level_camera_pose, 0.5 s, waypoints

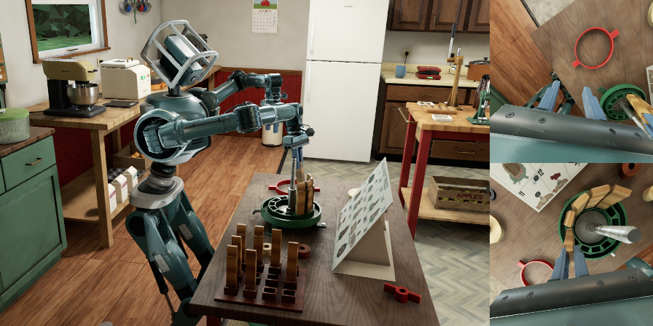R 218 585 1618, 15 98 -13, -66 0 -75, 11. L 128 517 1894, 1 100 0, 59 -1 -81, 44. Base. Camera 799, 1 34 94, 100 -2 0
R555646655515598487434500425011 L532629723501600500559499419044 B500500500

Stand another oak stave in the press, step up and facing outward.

R555648654510599491434500424000
